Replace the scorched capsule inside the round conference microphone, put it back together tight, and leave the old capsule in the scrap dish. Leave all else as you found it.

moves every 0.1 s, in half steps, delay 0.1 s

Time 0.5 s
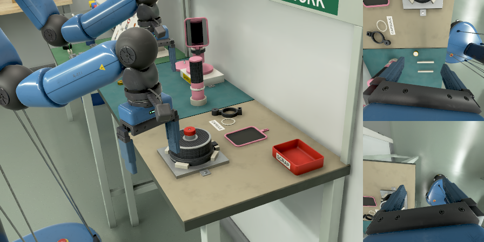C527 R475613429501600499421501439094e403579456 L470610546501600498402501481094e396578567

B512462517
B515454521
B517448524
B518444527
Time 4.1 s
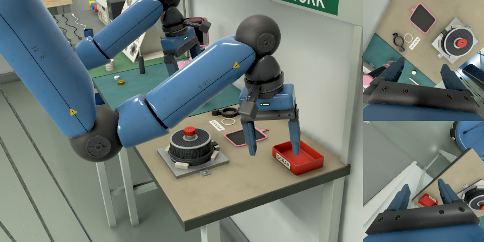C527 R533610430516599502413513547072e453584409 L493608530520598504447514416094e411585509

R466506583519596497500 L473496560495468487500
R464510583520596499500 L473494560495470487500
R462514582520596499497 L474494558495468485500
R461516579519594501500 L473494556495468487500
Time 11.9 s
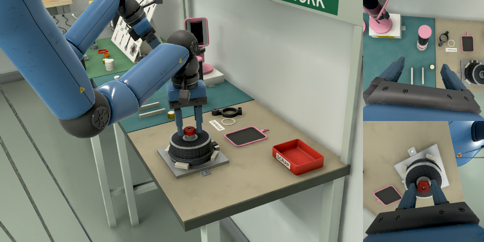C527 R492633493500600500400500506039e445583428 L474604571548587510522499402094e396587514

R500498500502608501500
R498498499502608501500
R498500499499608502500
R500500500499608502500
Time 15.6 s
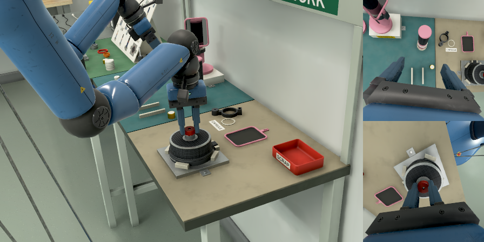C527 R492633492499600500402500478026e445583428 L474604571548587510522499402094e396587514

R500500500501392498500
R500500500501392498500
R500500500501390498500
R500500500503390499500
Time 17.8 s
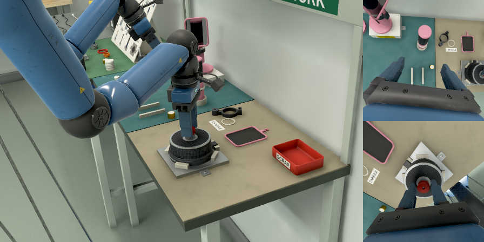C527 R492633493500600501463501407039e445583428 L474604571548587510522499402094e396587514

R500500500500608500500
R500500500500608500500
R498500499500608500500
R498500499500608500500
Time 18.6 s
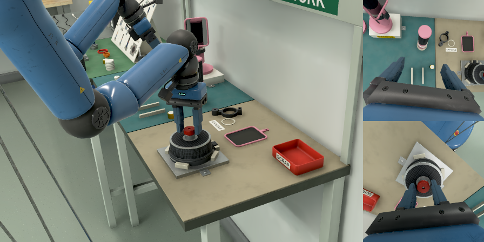C527 R492633493500600501412500547039e445583428 L474604571548587510522499402094e396587514

R500500500499608502500
R500500500500608500500
R500500500500608500500
R500498500500608500500
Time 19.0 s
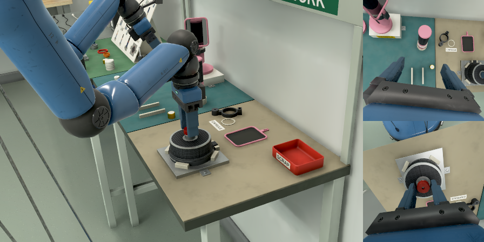C527 R492633493500600500475500597039e445583428 L474604571548587510522499402094e396587514

R500498500500608500500
R498500499502608501500
R498500499502608501500
R501500498500608500500
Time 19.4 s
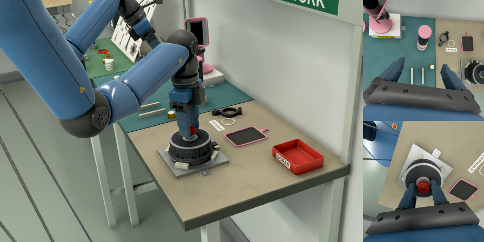C527 R492633493500600501564499577039e445583428 L474604571548587510522499402094e396587514

R500500500500608500500
R500500500500606500500
R500500500500598500460
R500498500500562500500
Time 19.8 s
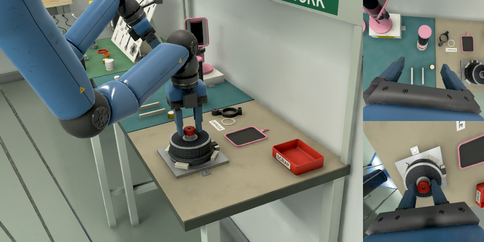C527 R492633493500600500599500517039e445583428 L474604571548587510522499402094e396587514

R500498500500524500500
hold
hold
hold
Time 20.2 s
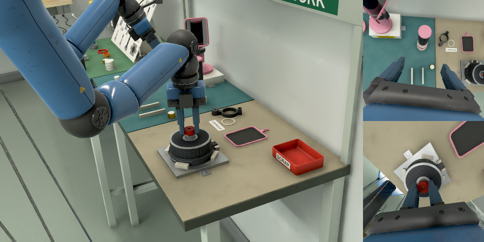C527 R492633493500600500600500497027e445583428 L474604571548587510522499402094e396587514

hold
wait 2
R500500500500454500500
R500500500500406500500
R500500500500392500500
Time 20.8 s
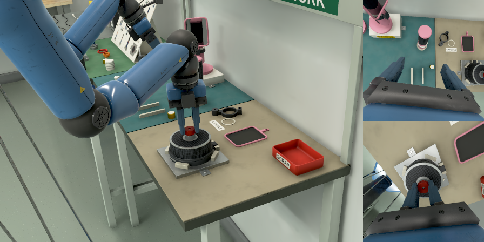C527 R492633493500600500598500522026e445583428 L474604571548587510522499402094e396587514

R500500500500392500500
R500500500500392500500
R500500500500392500500
R500500500500392500500
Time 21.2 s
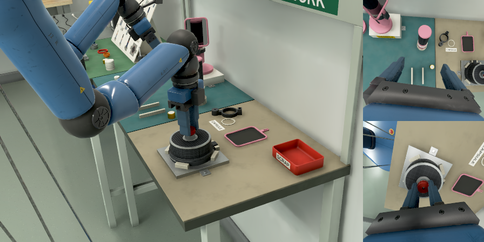C527 R492633493500600500549500587026e445583428 L474604571548587510522499402094e396587514

R500500500500392500500
R500500500501390498500
R500500500501390498500
R500500500500392500500
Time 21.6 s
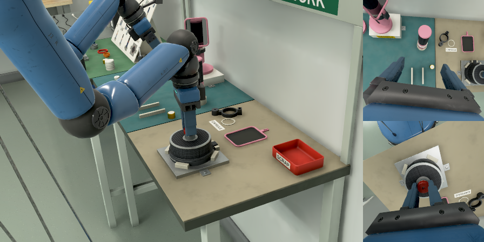C527 R492632493500600501458499591026e445583428 L474604571548587510522499402094e396587514

R500500500500392500500
R500500500501392498500
R500500500501392498500
R500500500501390498500
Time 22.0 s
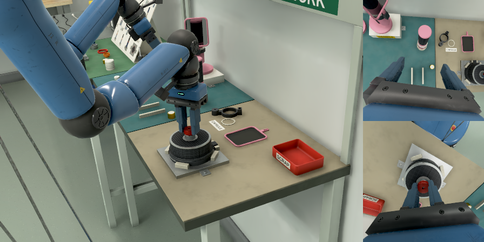C527 R492632492500600501408499540026e445583428 L474604571548587510522499402094e396587514

R500500500501390498500
R500500500501392498500
R500500500501392498500
R500500500501392498500
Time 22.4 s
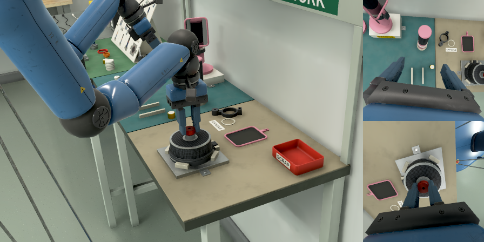C527 R492632492499600500414500449026e445583428 L474604571548587510522499402094e396587514

R500500500501392498500
R500500500501392498500
R500500500501390498500
R500500500501390498500
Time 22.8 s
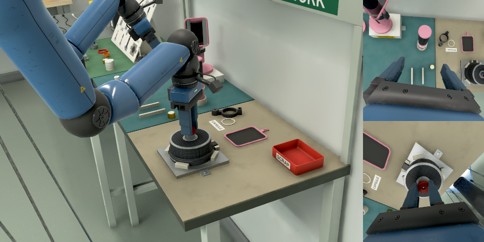C527 R492632493500600500469500405026e445583429 L474604571548587510522499402094e396587514

R500500500501392498500
R500500500501392498500
R500500500500398500513
R500500500500438500500
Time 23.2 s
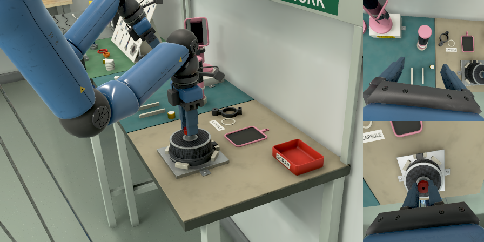C527 R492632493500600500550500413026e445583428 L474604571548587510522499402094e396587514

R500500500502480501500
hold
R500500500500500500500
hold
hold
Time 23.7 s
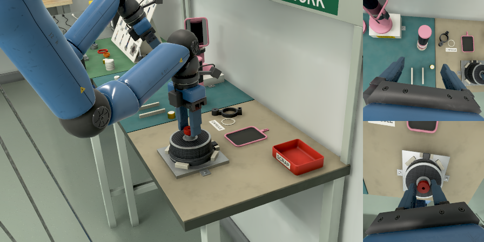C527 R492633493500600500565500424039e445583428 L474604571548587510522499402094e396587514

hold
R500498500500546500500
R500498500500594500500
R500500500500608500500
R498500499500608500500
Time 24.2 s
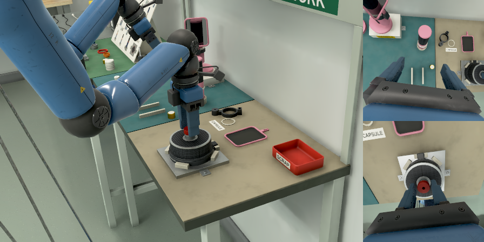C527 R492632493500600500524500403039e445583428 L474604571548587510522499402094e396587514

R498500499500608500500
R500500500500608500500
R500500500500608500500
R500498500500608500500
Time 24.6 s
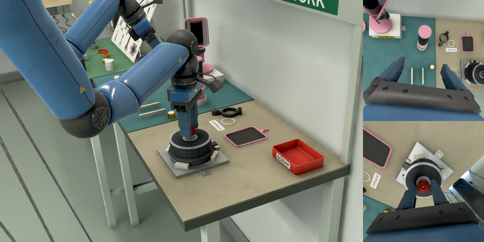C527 R492633493500600500444500417039e445583428 L474604571548587510522499402094e396587514

R500498500500608500500
R500500500502608501500
R500500500502608501500
R500500500499608502500
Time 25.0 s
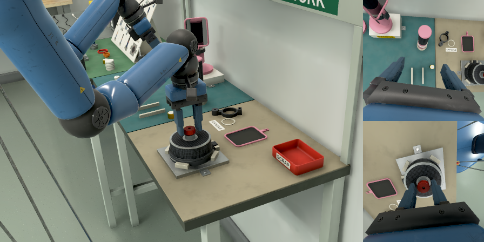C527 R492632493500600501403501475039e445583428 L474604571548587510522499402094e396587514

R500498500499610502500
R500498500500610500500
R500500500500608500500
R498500499500608500500
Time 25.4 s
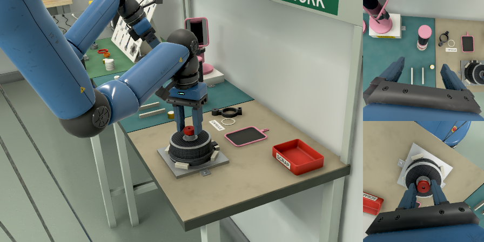C527 R492632493500600500417500556039e445583428 L474604571548587510522499402094e396587514

R500500500500608500500
R500500500502608501500
R500498500502608501500
R501500498500608500500
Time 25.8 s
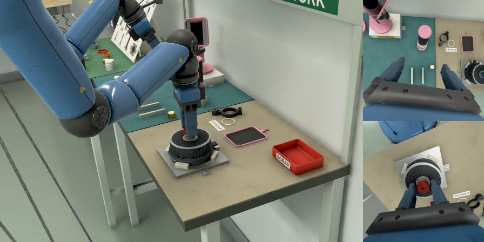C527 R492632493500600501496499600039e445583428 L474604571548587510522499402094e396587514

R500500500500608500500
R500498500500608500500
R500498500502608501500
R500500500502608501500
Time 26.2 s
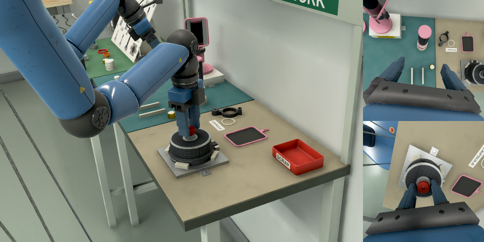C527 R492632493500600500564500577039e445583428 L474604571548587510522499402094e396587514

R498500499499606502500
R500500500500598500460
R500500500500562500500
R498500499500524500500
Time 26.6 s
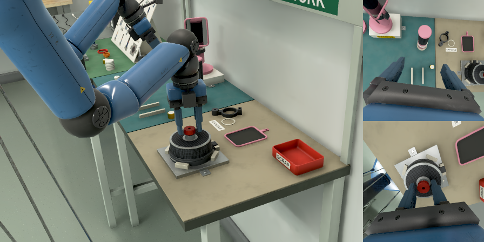C527 R492632493500600500600500508039e445583428 L474604571548587510522499402094e396587514

hold
hold
R500498500
hold
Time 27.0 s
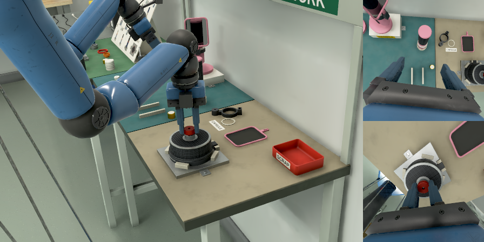C527 R492632493500600500600500497027e445583428 L474604571548587510522499402094e396587514

hold
hold
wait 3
R501496498
hold
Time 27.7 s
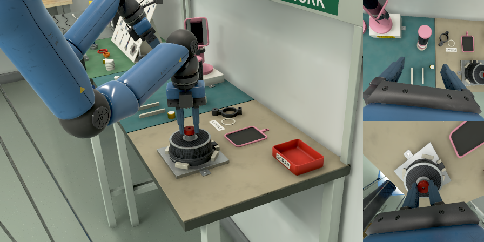C527 R492632493500600500600500497027e445583428 L474604571548587510522499402094e396587514

hold
hold
R500496500500454500500
R500496500500406500500
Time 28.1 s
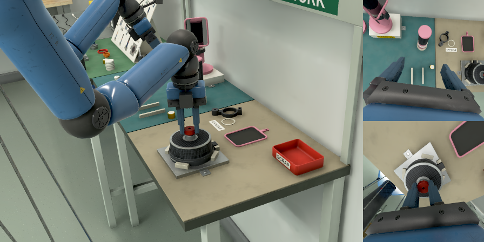C527 R492632492500600500600500502027e445583428 L474604571548587510522499402094e396587514

R500496500500392500500
R500496500500392500500
R499496502500392500500
R499496502501392498500
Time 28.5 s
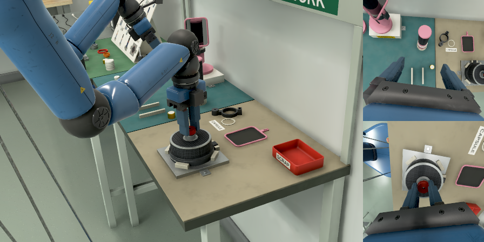C527 R492632492500600500558500581027e445583428 L474604571548587510522499402094e396587514

R500496500501392498500
R498496499500392500500
R498496499500390500500
R500496500500390500500
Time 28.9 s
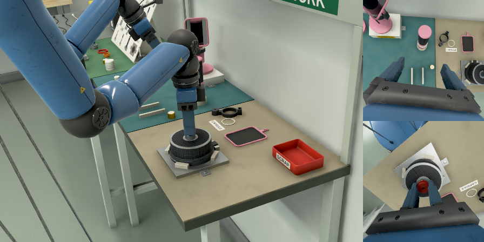C527 R492632493500600500489500599027e445583428 L474604571548587510522499402094e396587514

R500496500501392498500
R498496499501392498500
R498496499501392498500
R500498500500392500500
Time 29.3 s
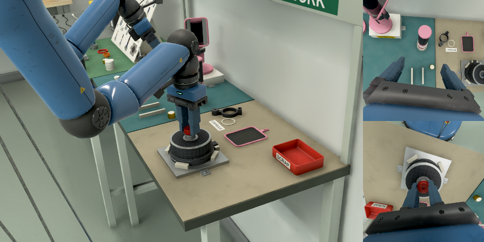C527 R492632492500600501413500549027e445583428 L474604571548587510522499402094e396587514

R500498500500392500500
R500496500501392498500
R498496499501390498500
R498498499501390498500
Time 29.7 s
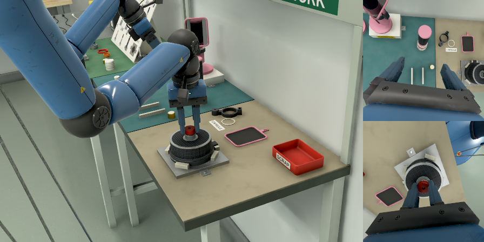C527 R492632492500600500402500479027e445583428 L474604571548587510522499402094e396587514

R500498500501392498500
R500498500501392498500
R500498500501392498500
R500498500500392500500
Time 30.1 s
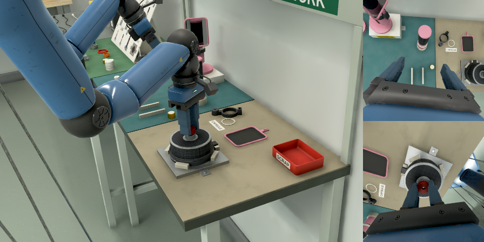C527 R492632492500600500460500409026e445583428 L474604571548587510522499402094e396587514

R498498499500392500500
R498496499502392501500
R498496499502390501500
R500496500503398499513
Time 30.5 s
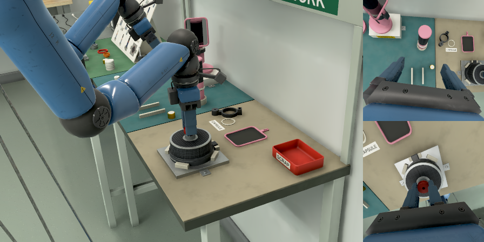C527 R492632492500600500541500409026e445583428 L474604571548587510522499402094e396587514

R499498502500438500500
R499498502500480500500
hold
hold
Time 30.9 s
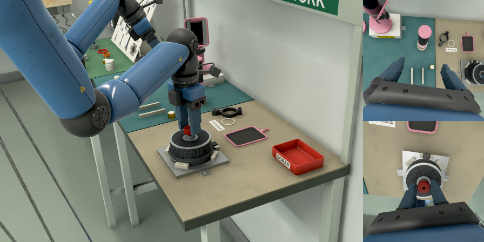C527 R492632493500600500565500424040e445583429 L474604571548587510522499402094e396587514

hold
hold
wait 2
R498498499500546500500
R500500500500592500500
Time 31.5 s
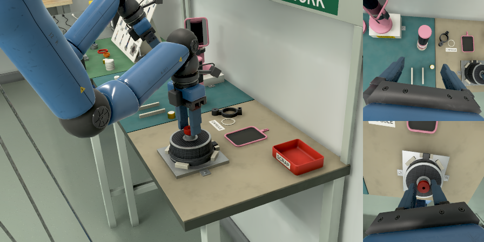C527 R492632493500600500553500415039e445583428 L474604571548587510522499402094e396587514

R500500500500606500500
R500498500500608500500
R500500500502608501500
R500500500502608501500
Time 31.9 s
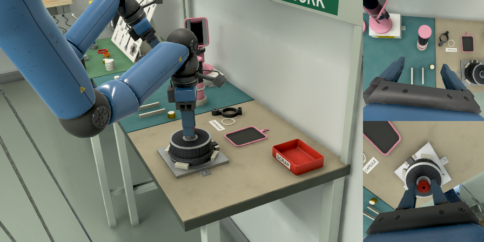C527 R492632493500600500483500401039e445583428 L474604571548587510522499402094e396587514

R501500498499610502500
R500498500499610502500
R500498500500608500500
R498500499500608500500
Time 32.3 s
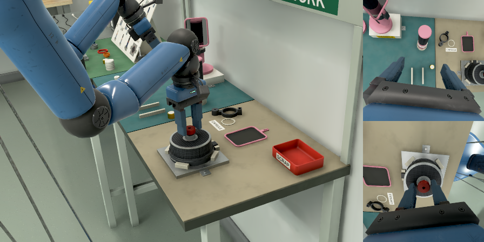C527 R492632493500600501415500447039e445583428 L474604571548587510522499402094e396587514

R498500499500608500500
R500500500500608500500
R500500500500608500500
R500500500500608500500
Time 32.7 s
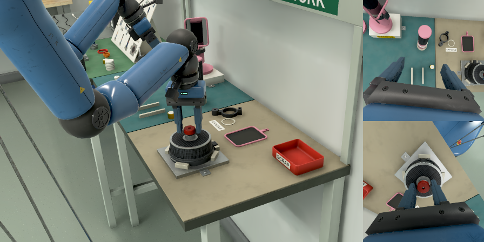C527 R492632492500600500404500527039e445583428 L474604571548587510522499402094e396587514

R500500500502608501500
R500500500502608501500
R500498500499610502500
R500498500499608502500
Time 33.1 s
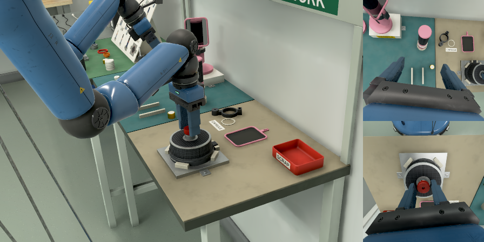C527 R492632492500600500456500590039e445583428 L474604571548587510522499402094e396587514

R500500500500608500500
R498500499500608500500
R498500499502608501500
R500500500502608501500
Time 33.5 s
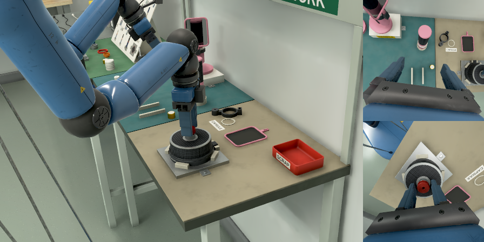C527 R492632493500600501546500589039e445583428 L474604571548587510522499402094e396587514

R501500498500608500500
R500500500500608500500
R500500500500606500500
R500498500500598500460
